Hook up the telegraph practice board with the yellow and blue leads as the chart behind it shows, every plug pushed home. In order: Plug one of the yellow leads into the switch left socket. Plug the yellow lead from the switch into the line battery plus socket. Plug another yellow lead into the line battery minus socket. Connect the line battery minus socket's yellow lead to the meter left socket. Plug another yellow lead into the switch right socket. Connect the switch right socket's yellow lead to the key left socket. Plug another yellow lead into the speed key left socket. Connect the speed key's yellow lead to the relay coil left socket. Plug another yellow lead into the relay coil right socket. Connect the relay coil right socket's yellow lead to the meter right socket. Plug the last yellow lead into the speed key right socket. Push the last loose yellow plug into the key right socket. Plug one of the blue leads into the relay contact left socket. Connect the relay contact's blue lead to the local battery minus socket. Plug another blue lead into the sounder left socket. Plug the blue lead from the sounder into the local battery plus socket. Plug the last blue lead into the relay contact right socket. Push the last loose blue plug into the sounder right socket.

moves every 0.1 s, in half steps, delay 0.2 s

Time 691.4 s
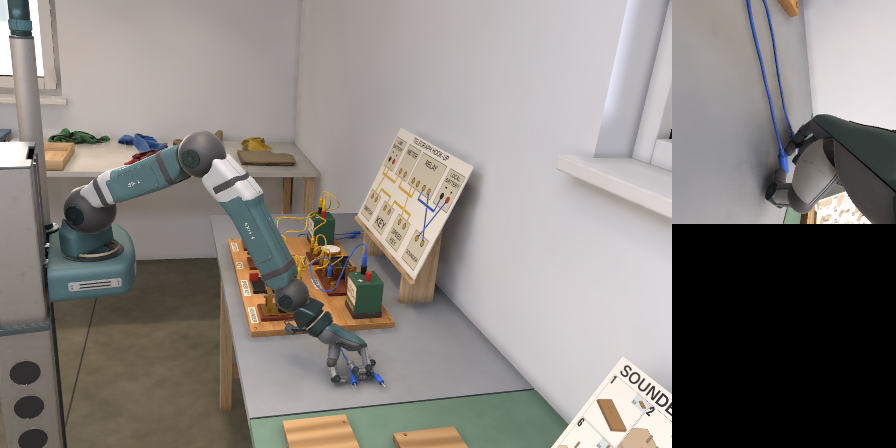C519 R525690529523579444594498535012t517528606i517566607m506544574e436577562

R500500500i500495500
Rt500503500i500494500
Ri500495500
Rt500502500i501495500
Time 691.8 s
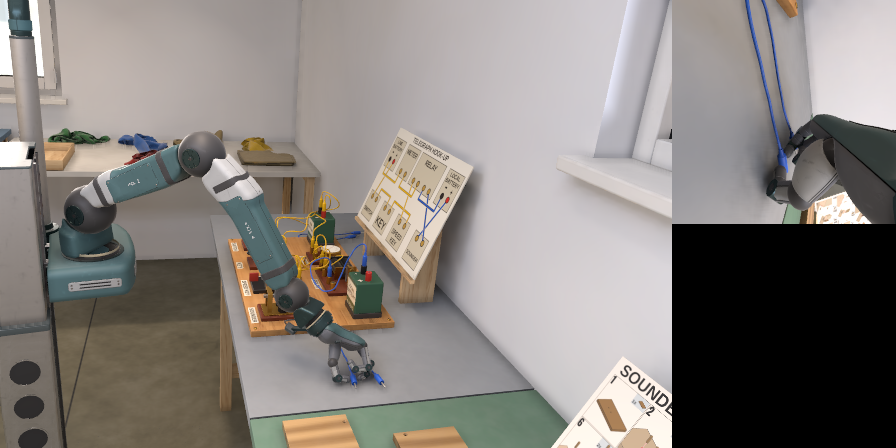C519 R525690529523579444594498535006t517531607i518561608m506544574e436576562

Rt500498499i500499499
Rt501504497i501494497m500500498
Rt502510494i502490493m500500497
Rt502514493i503488492m500500497
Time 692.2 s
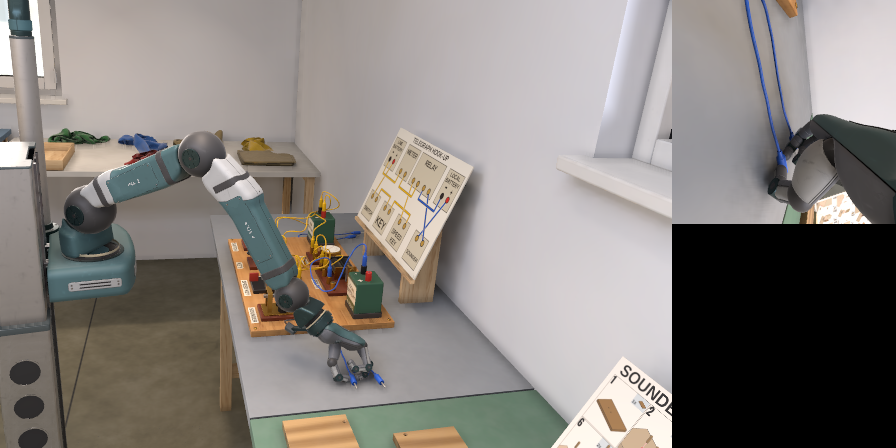C519 R525690529523579444594498535004t517532606i518558608m507544574e436576562

Rt501510495i502491495m500500497
R500500500t501508496i502492496m500500497
Rt501509495i502491495m500500497
Rt501507496i501493496m500500497
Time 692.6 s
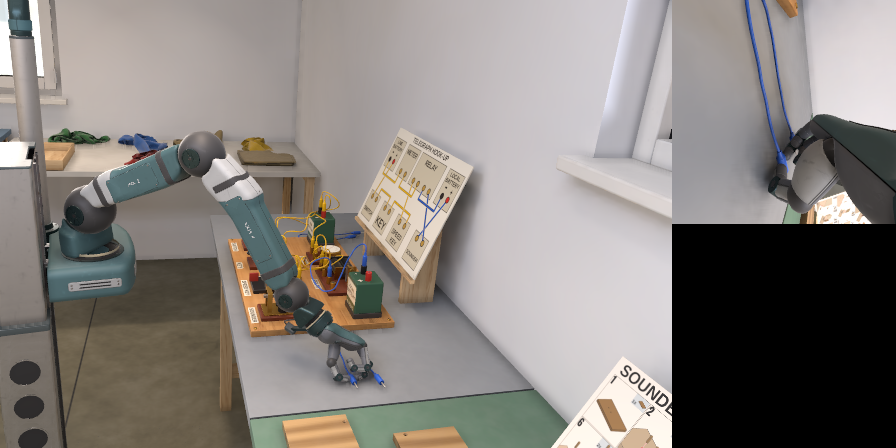C519 R525690529522579444594498535002t518534606i519557607m507544570e436576562

Rt500505497i500495497m500500497
R500498500t501506496i501494496m500500497
R500494500i501493496m500500497
R502484499t501508496i501491496
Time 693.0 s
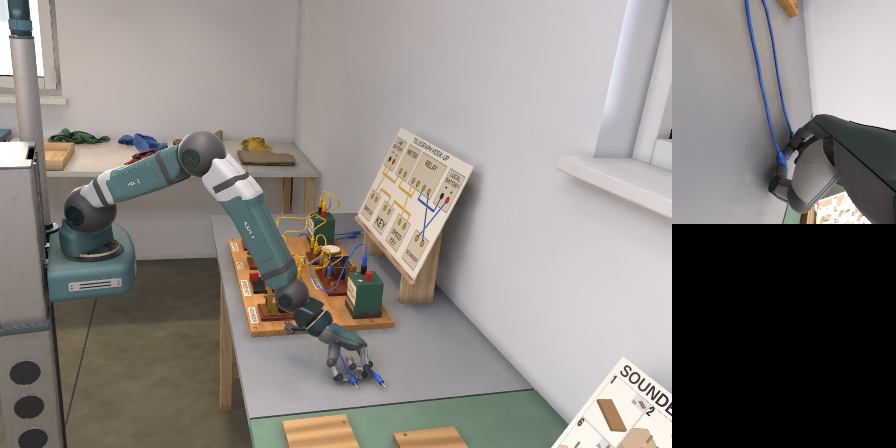C519 R525690529522580444594498535002t518534606i519557607m507544566e436576562

R500476500m500501498
R500468500
R500462500
R499466498
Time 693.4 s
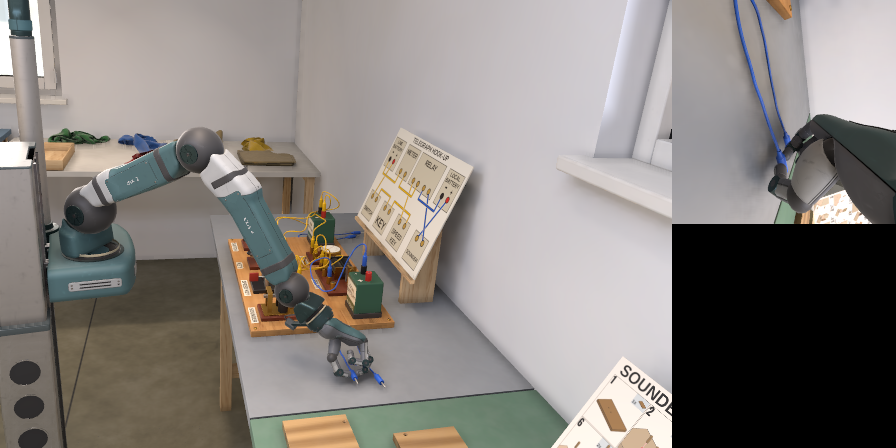C519 R525686529523579444594498535002t518534607i518557608m507544563e435574563

R499470498
R500482500
hold
hold
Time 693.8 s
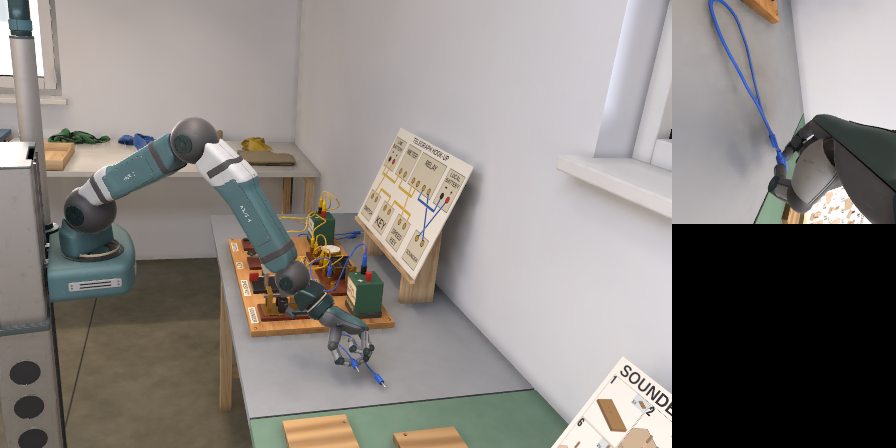C519 R525679529523579444594498535002t518534607i518557608m507545563e432570564

hold
R492490515500498500500
R487482534502496499500t500510494i502490495
R482476551511502494500
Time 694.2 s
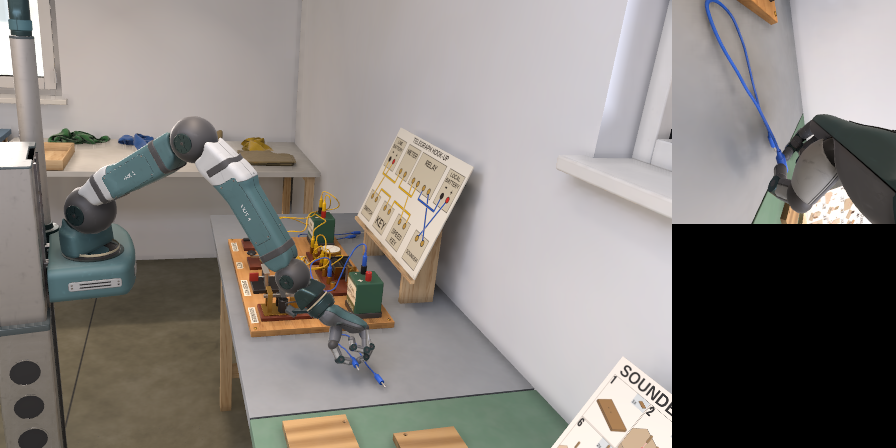C519 R525678529523580444594498535002t518534607i518557608m507545563e432569564

R477474563523510492500t501511494
R476474568533518489500
R473476572536520487500
R475478571538520486500t501512493i502488493
